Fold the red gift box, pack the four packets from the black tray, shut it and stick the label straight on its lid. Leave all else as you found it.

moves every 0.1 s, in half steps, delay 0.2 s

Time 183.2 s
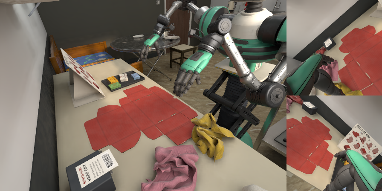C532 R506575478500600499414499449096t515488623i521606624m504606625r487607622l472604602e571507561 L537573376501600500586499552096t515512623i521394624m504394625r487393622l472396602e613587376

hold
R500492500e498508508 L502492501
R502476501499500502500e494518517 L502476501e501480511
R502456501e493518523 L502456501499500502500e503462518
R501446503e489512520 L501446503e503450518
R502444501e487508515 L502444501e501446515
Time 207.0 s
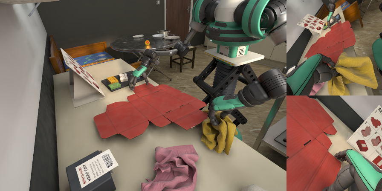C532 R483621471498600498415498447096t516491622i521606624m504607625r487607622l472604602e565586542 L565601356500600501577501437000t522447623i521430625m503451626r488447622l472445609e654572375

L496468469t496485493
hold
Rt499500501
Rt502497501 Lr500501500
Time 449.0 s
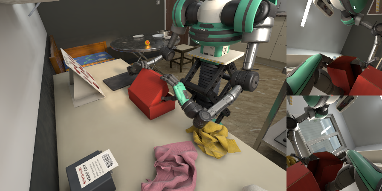C532 R492591449517518403546412491084t513501625i521599626m504599626r488596621l472597606e538590540 L518591405424518562485588456083t513500625i521401626m504401625r487404622l472404606e614590410

R500500500
R500500500503500499500 L500500500499500497500i500501500l501502501
R495494504513500501500t502500500i499500500m500501500r500501500l500501500 L500494496493500489500t502500500r500499500l501501501
R490490508527500502500t502495500i500501500r500503500l500503499 L502488489486500477500t502505499i500499499m500499500r500496500l500499500
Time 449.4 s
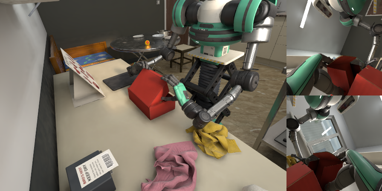C532 R492591449518518403547412492083t513500626i521599626m504599626r488596621l472597606e538590539 L518591405424518562485588455083t513499625i521401626m504401625r487404622l472404606e613590410

R488486509533502504500t502493499i500502499m500502500r500505500l500504498e477480545 L501486484480500471500t502507499i500496499m500498500r500495500l499495498
R483482508534504502500t501499499i500504499m500498500r500499500l500499500 L502486482482498472500t502506499
R472460506530510497500t501503501i500501500m500499500r500498500l500499501 L500490488489498484500i499497499
R466440502524518491500t500505501i500499500m500498500 L500496496497500493500i499501499
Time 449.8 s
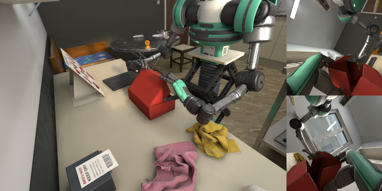C532 R491590450517534407548415478090t514496625i521600626m504600626r488600621l472599605e535588545 L519590403427534560497585447089t515504625i522400626m504400625r487400622l472402606e617589407

R475440499525528487500t500505501i500497501m500498500r500499500l500501500
R490452496529538483500t500505501i500498501m500498500 Li500503500
R499460494532542482500t500497498i500497499m500497499 Li500504501
R501462494532542482500t500496498i500499499m500498500e481446576
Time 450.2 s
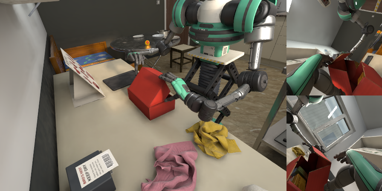C532 R485580451507554416537420452083t515501626i521600626m504598626r488597621l472597606e532583553 L519589402430542557504582443095t515507624i521396624m504399625r487399622l472400605e618588404

R501464494532542482500i500499499e461424575
R500464493532540482500t500507501i500497501m500497501e447408563 Li500504501
R500464493531538484500t500499500i500499500m499500500e450422535 Li500505502
R500466493528538485500m500501500e462456505
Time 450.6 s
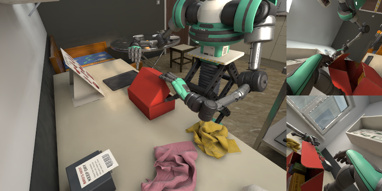C532 R484573450492573432508432427083t515498625i521597625m504596625r488597621l473596607e528573568 L519589402430542558503582444094t515507624i521397624m504399625r487399622l472400605e618588404

R502468489529540483500t500496499e468492476 Li500505502
R503470483530542481500
R513480471530546481500 Li500506501
R531498453529548480500 L500502500i500506501
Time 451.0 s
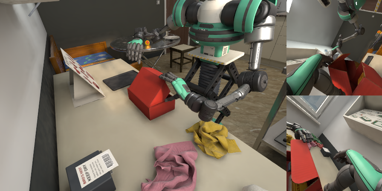C532 R484567449487587452480451415083t515498624i521596625m504596626r488597621l473596607e519563570 L519589402430542558503583444094t515507624i521397625m504399625r487399622l472400605e618588404

R546508441527548479500 L500502500
R554512435524546480500 Li500506502
R557514434524546480500e478508353
R557516434527546479500e487494351
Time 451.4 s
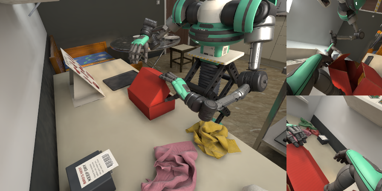C532 R491567440489596476446473420083t515498624i521596625m504596626r488597621l473596607e512569549 L519589402430542558503583444094t515507624i521398625m504399625r487399622l472400605e618588404

R557516434527546479500
R557518434527546479500e515482359
R542514451520534487500e512478401
R519506477509516494500e504486455 Li501507501
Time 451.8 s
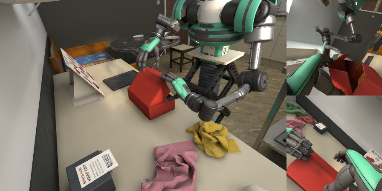C532 R502571429498600493423494437083t515498624i521596625m504596626r488597621l473596607e509570518 L519589402430542558503583444094t515507624i521398625m504399625r487399622l472400605e618588404

R504502498
Li500507502
R499498502500498500500
hold
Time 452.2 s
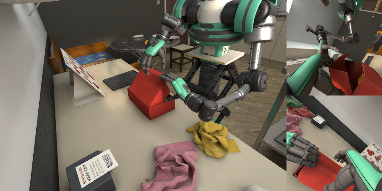C532 R508573423504600502414505450083t515498624i521596625m504596626r488597621l473596607e511567505 L519589402430542558503583444093t515507624i522399625m504399625r487399622l472400605e618588404

hold
R500522500502500497500
R502542501503500495500
R502552501501500498500
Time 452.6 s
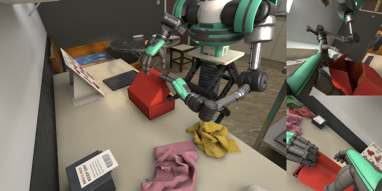C532 R508573423504600502414505449083t515498624i521596625m504596626r488597621l473596607e511567505 L519589401430542558503583444093t515507624i521399626m504399625r487399622l472400605e618588404

R500548500497500505500 L500500496498500499500t500502500i500504501m500498500r500497500l500498499
R499530502 L516492474495500490500t500505499i500501500m500495500r500494500l500496498
L529484452490498478500i499500500l500496498
R503502499 L531488451483498466500i499498499
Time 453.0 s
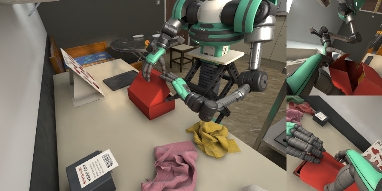C532 R508583423504600503414505449083t515498624i521596625m504596626r488597621l473596607e513571509 L519589401430543558504582443095t515509624i522399626m503398625r487397622l472399604e618588404

R503502499 L524498465480498457500i500496499e530468448
L517506476478496451500i500496499
L516506477478496451500i500497499
L516508477478496451500
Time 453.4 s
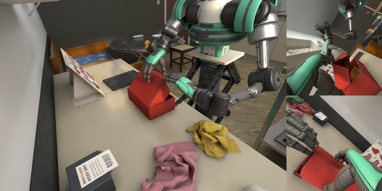C532 R508583423504600502414504449084t515498624i521596625m504596626r488597621l473596607e513571510 L525588392441563551522573435096t515512623i521397625m503394625r487393622l472396602e624583395

L514512478479496454500
L505534491484498464500
L497556508490500475500
L492568516494500487500
